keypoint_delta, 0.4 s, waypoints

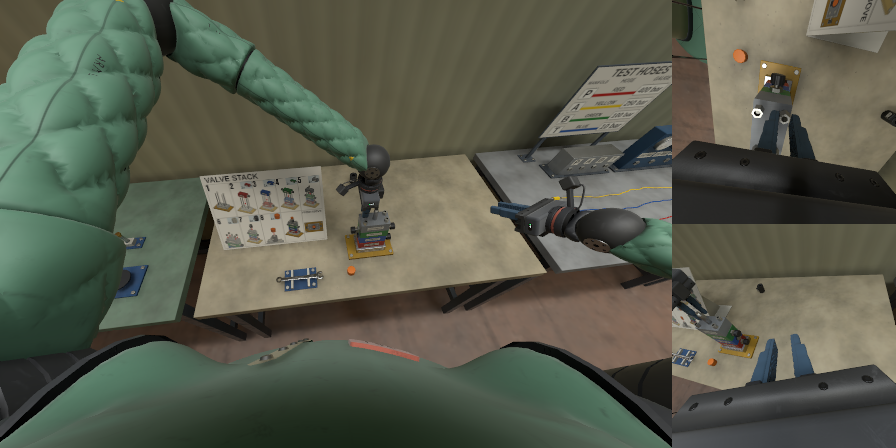R 451 489 387, -38 57 73, 88 0 47, 20. L 94 597 461, 0 100 0, -8 0 100, 16. Base. Head 1 55. Camera 808, 0 82 57, 100 0 0

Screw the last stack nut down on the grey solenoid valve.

R500500500 L496498500486501508515501491 B500500500
